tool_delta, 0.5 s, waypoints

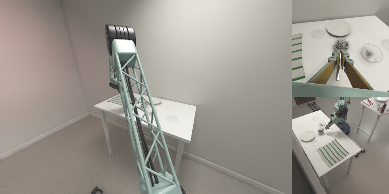R -91 475 979, 53 75 39, 59 1 -81, 6. Base. Camera 1474, 0 39 92, 100 0 0

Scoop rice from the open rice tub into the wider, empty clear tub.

R487579476499504500494 B501500500
